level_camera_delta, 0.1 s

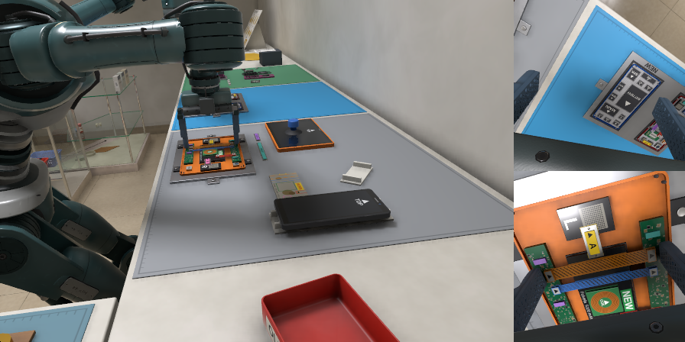R -128 300 834, -1 100 0, 99 1 12, 110. L -215 101 1067, 0 100 0, -46 0 89, 110. Base. Camera 1179, -2 42 91, 100 6 0

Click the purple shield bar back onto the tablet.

R500494500500500500500 L500500500 B500500500
